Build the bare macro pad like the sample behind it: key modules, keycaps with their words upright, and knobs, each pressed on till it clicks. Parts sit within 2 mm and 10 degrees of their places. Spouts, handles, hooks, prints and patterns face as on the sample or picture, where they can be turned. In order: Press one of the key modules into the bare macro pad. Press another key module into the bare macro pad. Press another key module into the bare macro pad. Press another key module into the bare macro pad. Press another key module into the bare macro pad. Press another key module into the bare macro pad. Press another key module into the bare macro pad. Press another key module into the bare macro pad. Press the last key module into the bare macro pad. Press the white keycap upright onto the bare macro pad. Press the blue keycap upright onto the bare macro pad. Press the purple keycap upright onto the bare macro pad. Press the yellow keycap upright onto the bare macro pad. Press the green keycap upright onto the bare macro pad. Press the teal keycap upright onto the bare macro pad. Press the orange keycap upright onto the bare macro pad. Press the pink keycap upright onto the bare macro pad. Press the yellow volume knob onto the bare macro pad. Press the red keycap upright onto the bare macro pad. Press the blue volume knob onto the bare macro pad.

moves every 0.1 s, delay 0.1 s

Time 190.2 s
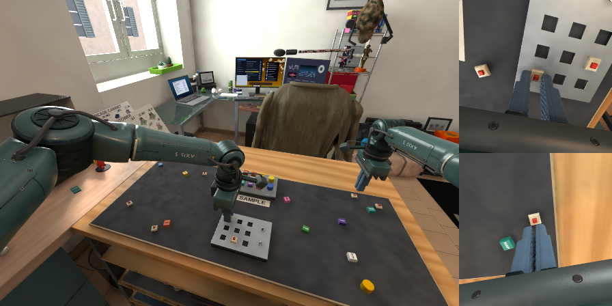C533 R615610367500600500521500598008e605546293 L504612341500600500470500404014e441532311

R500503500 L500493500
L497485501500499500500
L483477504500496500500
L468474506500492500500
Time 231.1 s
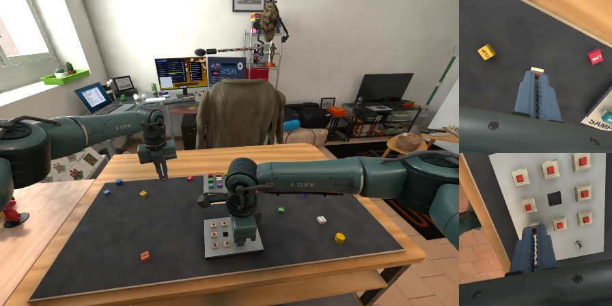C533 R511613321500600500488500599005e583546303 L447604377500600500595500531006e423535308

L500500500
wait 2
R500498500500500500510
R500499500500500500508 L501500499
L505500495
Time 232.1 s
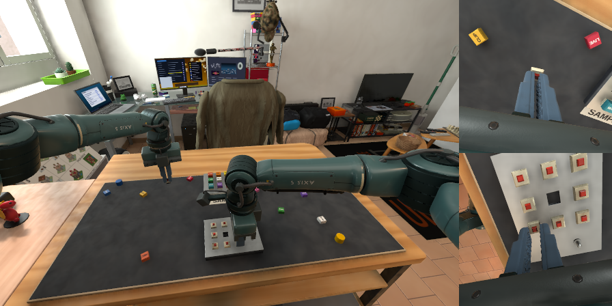C533 R511611321500600500488500599013e583546303 L454603372500600500596500529006e421533307

R527473508 L538494466499503500500
R538478513500499500500 L540493465499503500500
R544486515500499500517 L540493465500503499500
R548492516500498500500 L539494465500503499500
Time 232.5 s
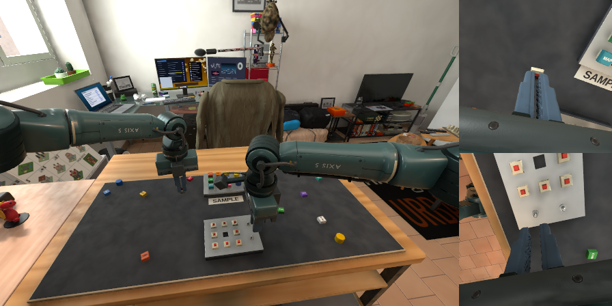C533 R526601326500600500486500599013e596540299 L472600355500600500597500524006e419526305

R550496516 L539495465499503500500
R551500517500499500500 L540496465499504500500
R551503517500499500500 L539498465500504500500e518490503
R551506517500498500500 L538502466500503500500e521491504
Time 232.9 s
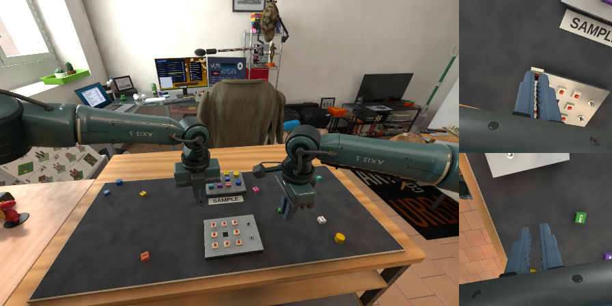C533 R544600332500600500484500599015e606540292 L486599342500600500598500520006e423523306

R550509516 L536506468500503500500
R548513516500499499500 L529512475499503499500
R544517515500498499500 L520517481499503499500
R535520512 L511517489500502500500
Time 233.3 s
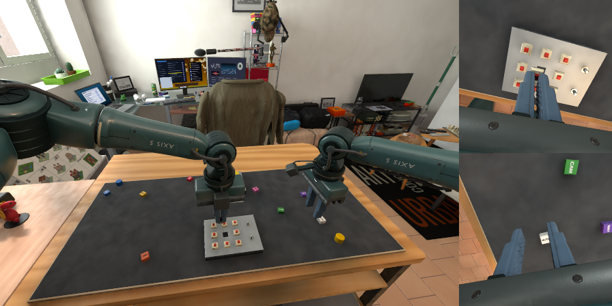C533 R565604339500600500482500598030e615542285 L500602330500600500599500516006e432522308

R525521508500499500500 L505513495500502500500
R514519504500499500500 L501507499
R506515502
R501508501
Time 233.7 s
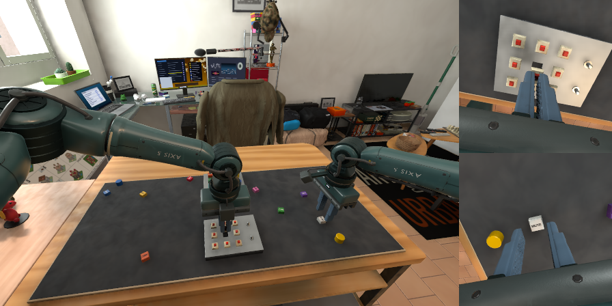C533 R575613342500600500480500598030e618545281 L502607327500600500599500513006e435524309

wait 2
R500500500
R500501500 L500501500
R500507500 L501506500
R499512500500499500500 L501510499
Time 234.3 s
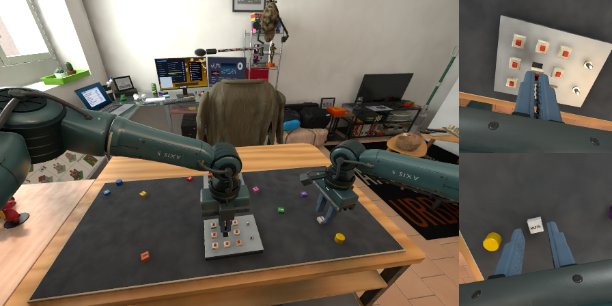C533 R575614342500600500480500598030e618547282 L502607328500600500599500513006e435525309

R499513500 L501509500
R500510500500500500470 L500506500
R500505500500500500500 L500505500
L500505500
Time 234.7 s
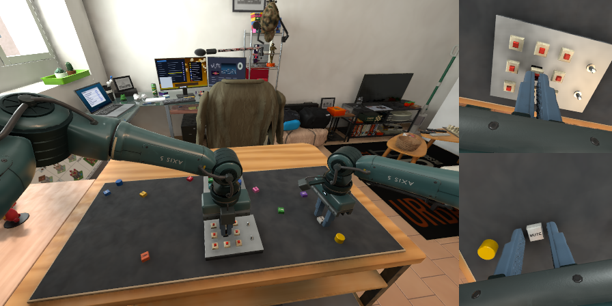C533 R575619342500600500479500598021e617548282 L502611327500600500599500513006e436527310

R500500500 L500505500
L500507500
L500509500
R500499500 L500511500
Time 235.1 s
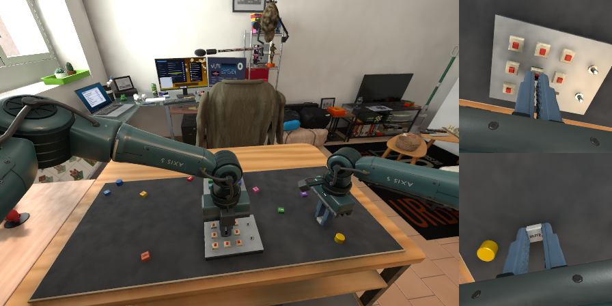C532 R575619343500600500479500598018e617548282 L502612328500600500599500514006e436527310

R500495500e500494501 L500512500
R500488501 L500513500
R500481501
R501476501
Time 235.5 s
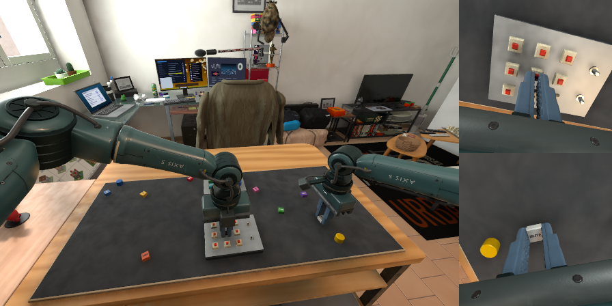C532 R575615343500600500479500598017e618545282 L502613328500600500599500514006e436528310

R501479502 L500509500
R500485501 L500505500
R500492501 L500501500
L500498500
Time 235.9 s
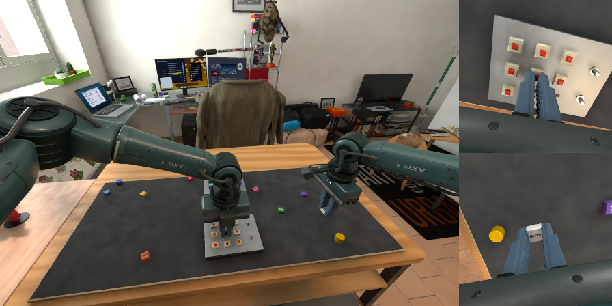C532 R575608342500600500479500598017e619543282 L502612328500600500599500514006e436528310

hold
hold
hold
R496500499500504500500 L501498500500500500510
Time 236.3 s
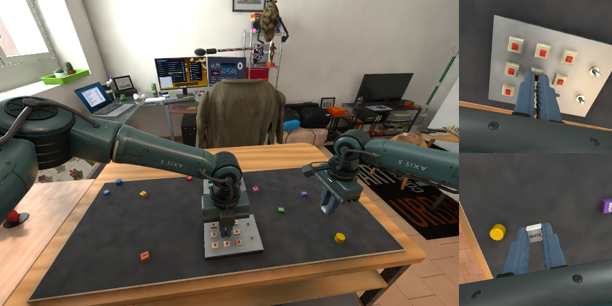C533 R575607342500600500479500598017e619543281 L502612327500600500599500513006e436527310

R491500498500508500500 L501499500500500500508
R485500497500513500500
R480500497500517500500 L499500500
R474498495500519500500 L499493500
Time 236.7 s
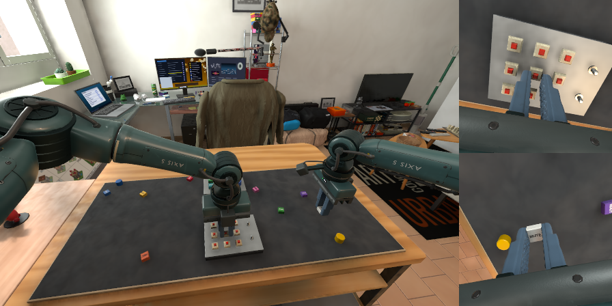C533 R570607341500600500493500600017e617543283 L502612328500600500599500513014e436527310

R469497493500519500500 L497485501
R467496493500518500500 L485479506500498500500
R465496493500518500500 L470478512500496500500
R464495493500519500500 L460481517500493500500
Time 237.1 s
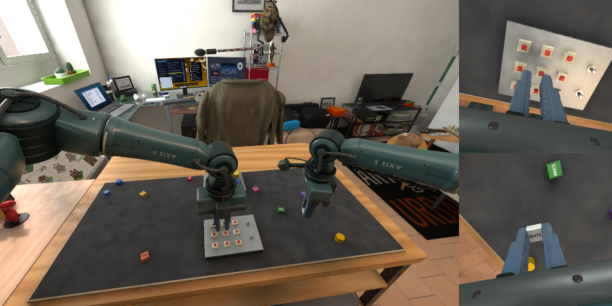C533 R555605338500600500524500597017e611543288 L496604330500600500599500516014e429523308

R464495493500519500500e481495514 L456487518500492500517e468492488
R464495493500519500500 L453492519500491500500
R464495493500519500500 L451494520500491500500
R464495493500519500500 L449496521500491501500
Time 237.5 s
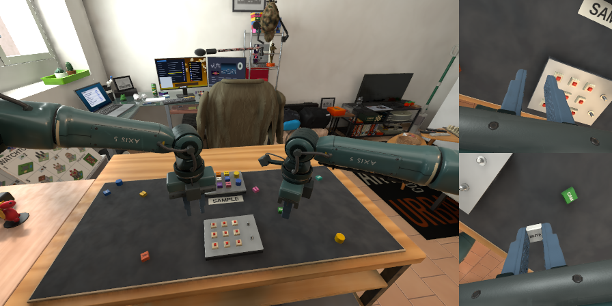C533 R542603336500600500547500588017e605541293 L479600337501600500596499527029e418521304

R464496493500518501500 L450497521500491501500
R464497493500519501500 L450498521500491500500
R464497492500519500500 L450500521500491500500
R464498492500519500500 L450501521500491501500
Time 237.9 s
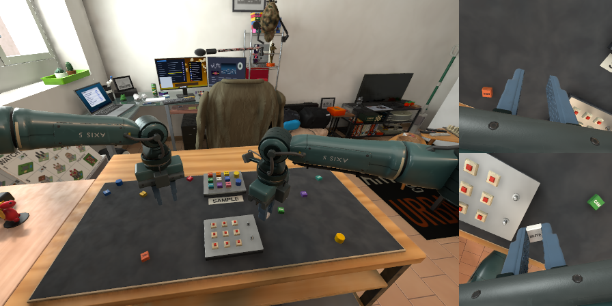C533 R524601332500600500572500570017e592541300 L455599348501600500591499541031e404524296

R464499493500519500500 L450502521500491501500e487503491
R465502493500519500500 L450503521500491500500
R467504493500518500500 L450503521500491500500
R472507495501518500500 L450505521500491501500
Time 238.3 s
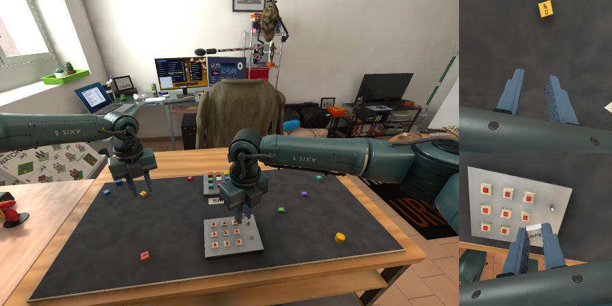C533 R509602329500600500588500547017e580541304 L433600357501600499585500553031e399526293

R477510496500519500500 L451506521501491501500
R484512497500519501500 L451507521501491500500
R489512498500518500500 L451509521500491500500
R495511499500514500500 L453512520500491501500
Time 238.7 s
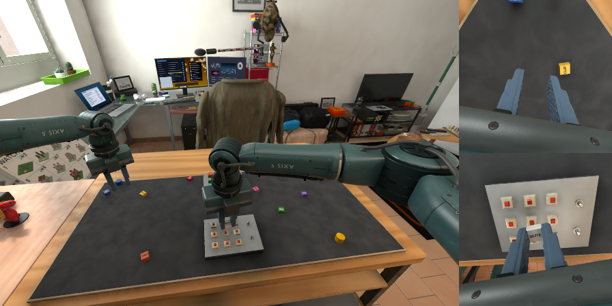C533 R502606328500600500598500522017e574544306 L412603366501600499577500564031e399531294

R498509499500509500500 L456514519501491501500
R500504500500505500500 L464516516501491500500
R500501500 L473517512500492500500
L484516507500494501500
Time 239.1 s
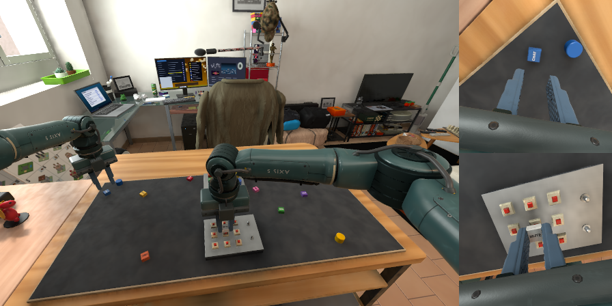C533 R501609328500600500599500512017e573545306 L396609372501600499568500573031e405540300

L493513504501496501500
L498507502501497501500
hold
L500501500500500500500
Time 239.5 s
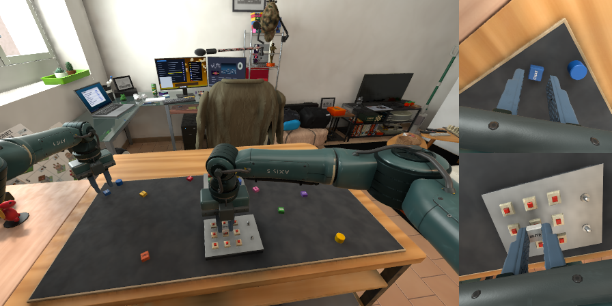C533 R501609328500600500599500513017e573545306 L395613373500600500564500576031e407543301

hold
hold
R500503500500499500500 L500504500500499500500
R500505500 L501509500500498500500
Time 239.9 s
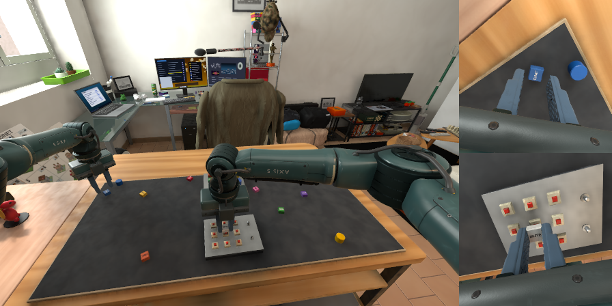C533 R501609328500600500599500513017e573545306 L394613373500600500565500576031e407543301

R500506500 L501511500
R500505500 L501510500
R500505500 L500508500
R500504500 L500505500500500500470
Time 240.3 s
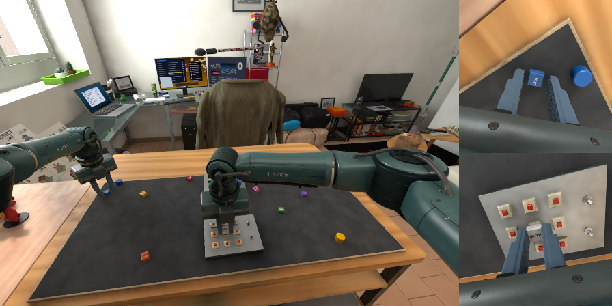C533 R501611328500600500599500514017e573546306 L395618373500600500563500577031e408546301

R500505500
R500506500
R500507500
R500509500
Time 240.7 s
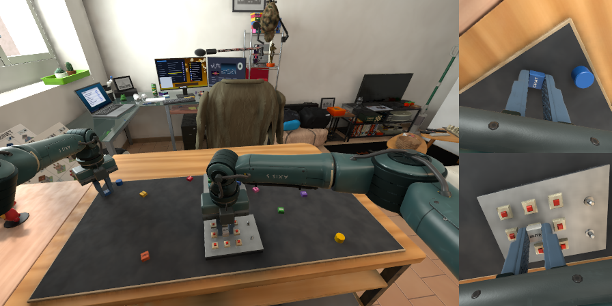C532 R501612328500600500599500514017e573547306 L395618374500600500563500577019e408547302

R500512500
R500514500 L500500501
L500496501
R500512500 L500489501
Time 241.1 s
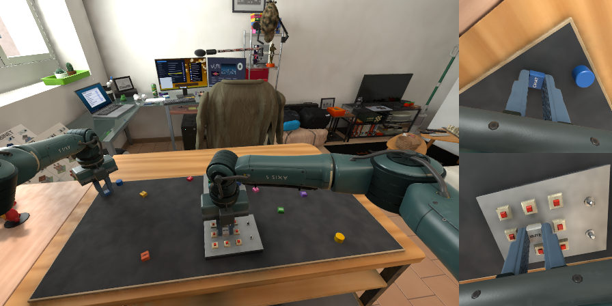C532 R501613328500600500599500514017e572547306 L395617374500600500563500577018e408546302

R500509500 L499481501
R500505500 L499477501
R500501500 L500479501
R500498500 L500484501
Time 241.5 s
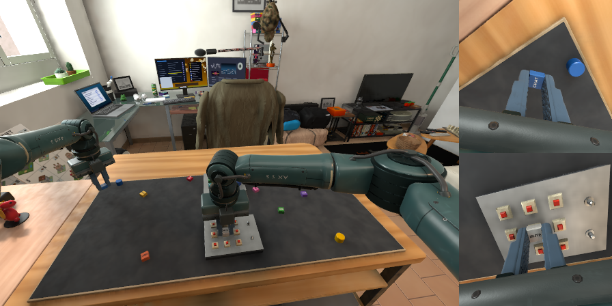C533 R501612328500600500599500514017e573547306 L395609373500600500563500577018e406542301

L500491500
hold
hold
hold
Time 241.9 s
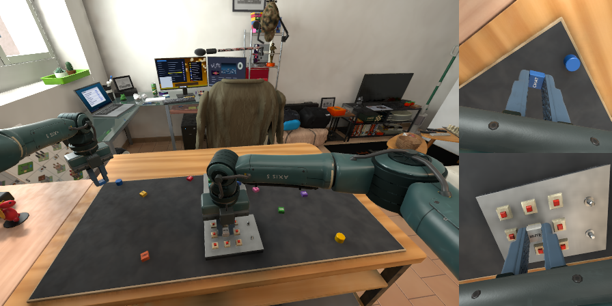C533 R501612328500600500599500514017e573547306 L395606373500600500563500577018e406539300

R500499500500500500510 L505501499500504500500
R500499500500500500504 L510500497500509500500
R500500500 L517499493500514500500e490489493
R500500500 L523500491500517500500e489487491
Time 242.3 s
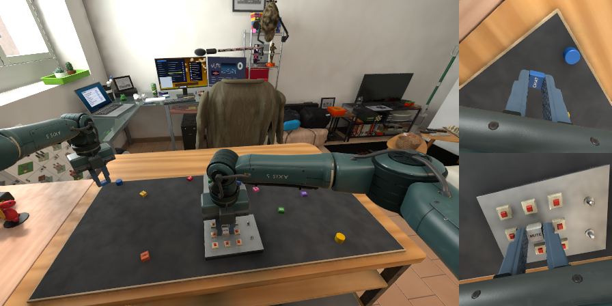C533 R501612328500600500599500514021e573547306 L399606372500600500572500569018e403537298

R500493500 L530499489500519500500
R502485501 L535498487500520499500
R513478508 L537497485499520499500
R526475516 L538497485499519500500
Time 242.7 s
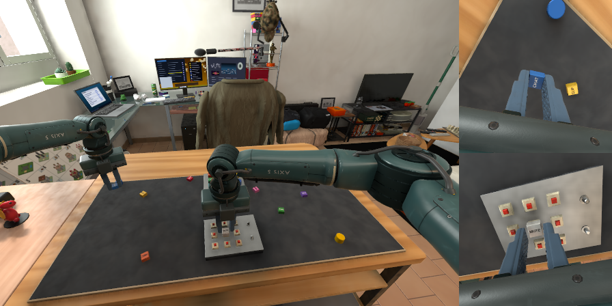C533 R504607329500600500599500514021e575544306 L413606366500600500589500546018e399533295

R536479521 L539497486500519500500
R541486524500501500509 L539497486500520500500
R544492526 L538497486500520499500
R545495528 L538497486500519499500
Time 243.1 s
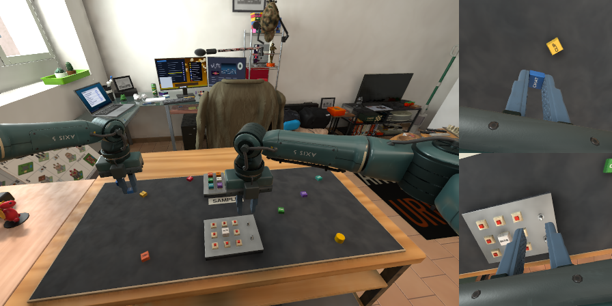C533 R518600338500600500599500513030e583541304 L427604361500600500598500522018e399531294

R546498529 L539497486499519500500e508492504
R546500528500501500500e519497492 L539496486499520500500
R547502528 L538496486500520500500
R547504528 L538497486500519499500
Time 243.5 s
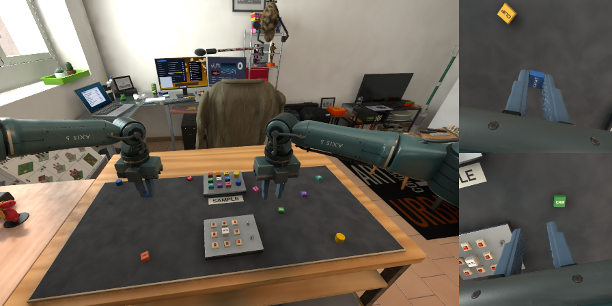C533 R537599350500600499599500512030e593540300 L444603355500600500600500493018e402528296

R546508528 L538497486500519499500
R545510528 L539497485499520500500
R543513526500501500500 L539497485500520500500
R540517524 L539498486500519500500
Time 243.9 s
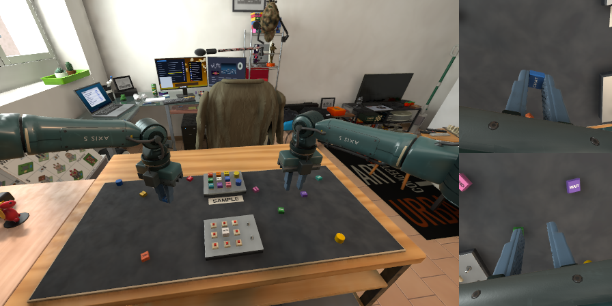C533 R557603362500600499599500512030e597542298 L460601348500600500593500464018e407526299

R533520520501501499500 L538498486500519500500
R524521515 L538498486499520499500
R513518508 L538499485499520499500e522495509
R506514504 L539499485500519500500e525497510
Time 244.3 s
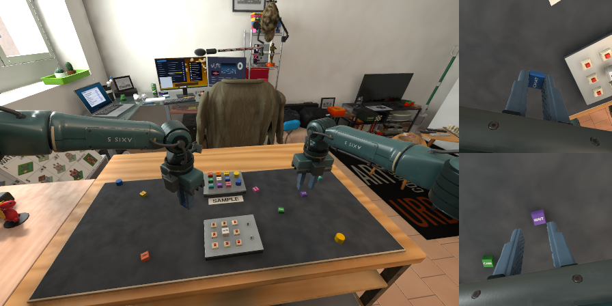C533 R570612369500600500599500510030e595547299 L478601341500600500577500436018e417525304

R502508501 L539499486500519500500e526500510
L538501486500519499500e526501509
R499500500 L537503486500519499500
L537504486500520500500
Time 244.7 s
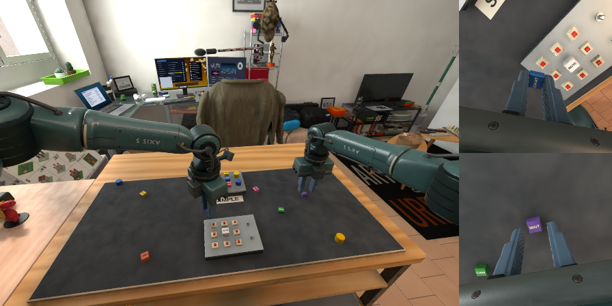C533 R571614369500600500599500510030e595548299 L493601336500600500559500419018e425525307

L534506488500520500500
L529508490500519500500
R500500500 L522510492500519499500
L515511494500519499500
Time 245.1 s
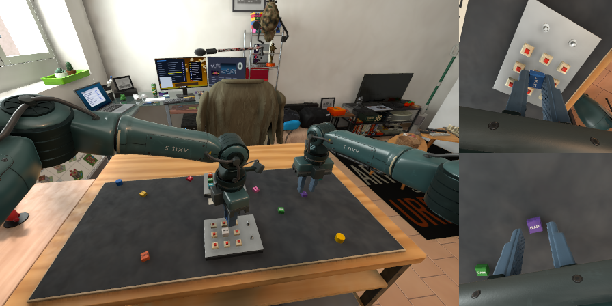C533 R571614370500600500599500510030e595548299 L507604330500600500529500404018e439528310

L508511497500515500500
L504509498500509500500
L501505499500504500500
hold
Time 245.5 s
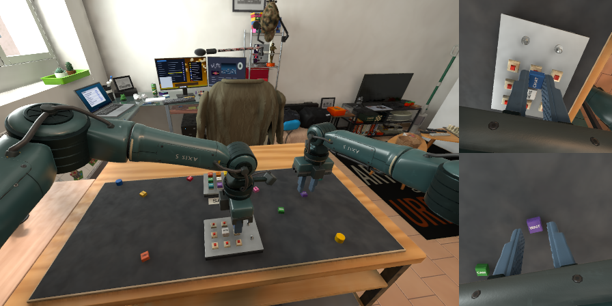C533 R571614370500600500599500510030e595548299 L510608329500600500514500401018e441530311

hold
L500500500500500500500
R500501500
R500505500 L500503501
R499509501 L499506501
R499511501 L499507500
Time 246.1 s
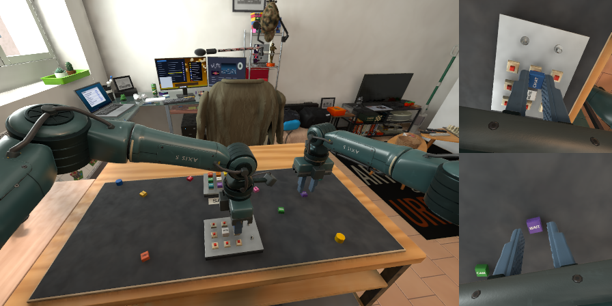C533 R571614370500600500599500510030e595548299 L510608329500600500514500401018e441531311

R499510500 L500505500
R500507500 L500504500
R501504500500500500469 L500504500
R500502500 L500505500
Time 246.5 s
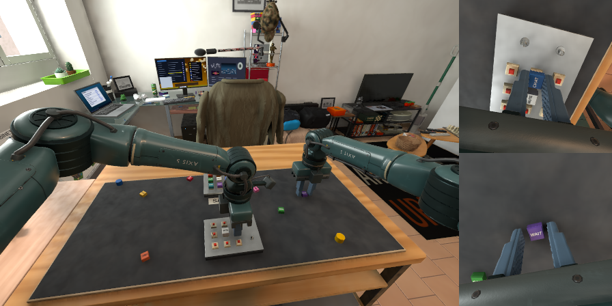C533 R570618370500600500599500510030e593550299 L509611329500600500514500401018e441532311

L500506500
L500507500
L500509500
L499511500
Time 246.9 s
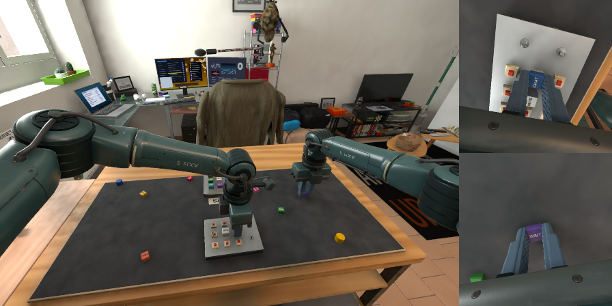C532 R570619370500600500599500511018e593551299 L510612330500600500514500401018e441533311

R500500501 L500513500
R500495501
R501489501
R501481501 L499509500
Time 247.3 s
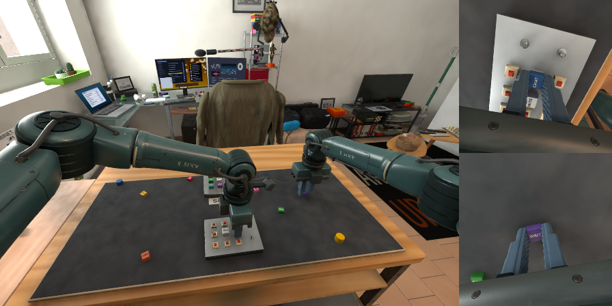C532 R570618370500600500599500511017e594550300 L510612330500600500514500401018e442533312

R501476501 L499505500
R500478501 L500501500
R500484501 L500498500
R500492500
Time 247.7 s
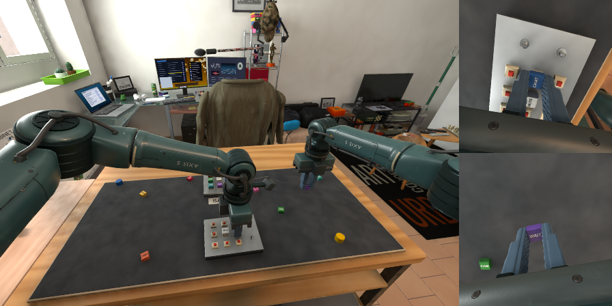C533 R571609370500600500599500510017e595546299 L509612330500600500514500401018e441533311

R500497500 L500498500
hold
hold
L500499500500500500510
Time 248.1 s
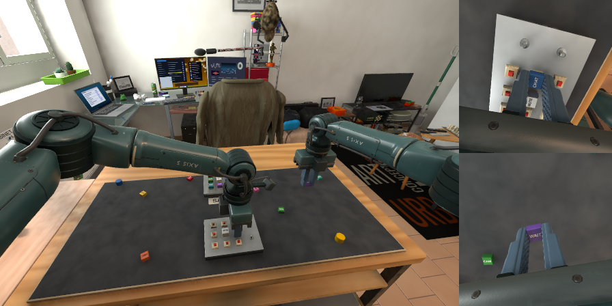C533 R571607370500600500599500510017e595545299 L509612329500600500514500401018e441533311

L500499500500500500503
L500500500
R499501499 L499500500
R494500496 L499494500
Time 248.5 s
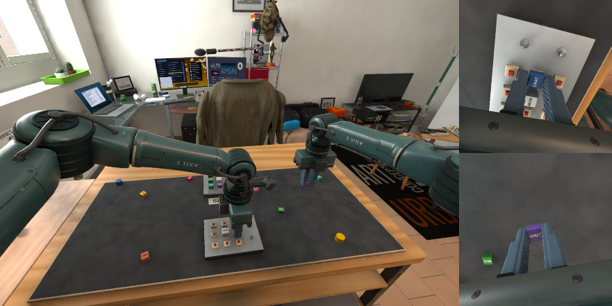C533 R571607370500600500599500511017e595545299 L509611330500600500514500401021e441533311

R488499491 L498485501
R479498484 L487478507500497500500
R470497478 L473475513500494500500
R463496473 L463480518500491500500
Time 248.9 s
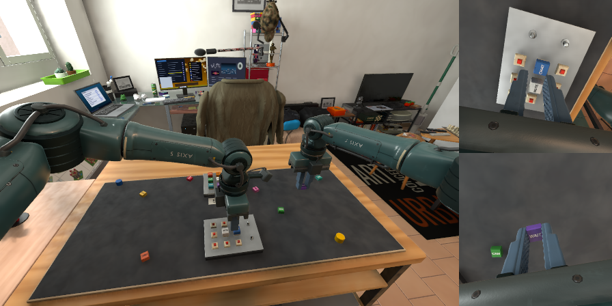C533 R564606365500600500599500510017e597544298 L505605332500600500517500401021e438530310

R459495470 L458486521500488500510e470490492
R459494469 L455492523500487500500
R458494469499499501500 L453495524500487500500
R457494470 L452497524500487501500
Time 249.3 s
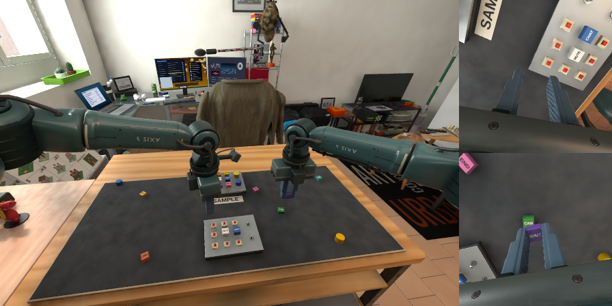C533 R544604351500600500599500511017e598543298 L485599342501600500536500407031e422526306

R458494470 L452498524500487501500
R458494469e486494507 L452500524500486500500
R458495469500499500500 L452503523500486500500
R458497469 L452505524500487500500
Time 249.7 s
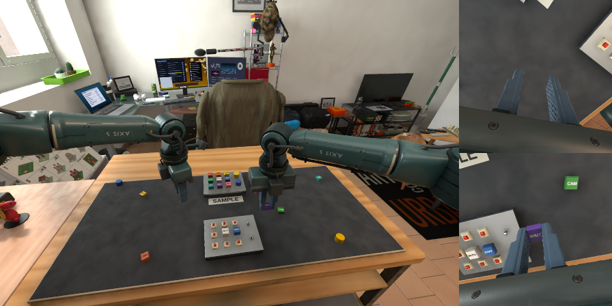C533 R528602339500600500599500511017e594542300 L467599351501600500551500414031e414527303

R458499470 L453506524500487501500
R459502471 L453507524500487501500
R462506472 L453509523500487500500
R469511477 L455514522500487500500
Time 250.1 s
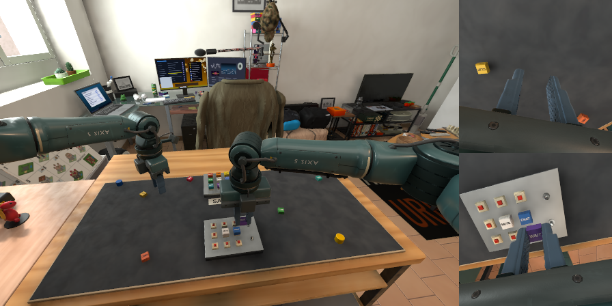C533 R511602326500600500599500512017e584541303 L447602362500600499567500426031e408531300

R477515483500499500500 L459516521501487501500
R487515491 L467519518501487501500
R494512496 L475519513501487500500
R499507499 L486517507500490500500
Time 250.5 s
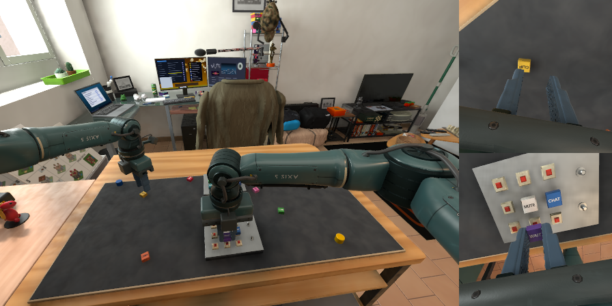C533 R502608320500600500599500513017e576544305 L431609370500600500580500440031e407536301

L494513503500494501500
L499508501500497501500
hold
R500500500
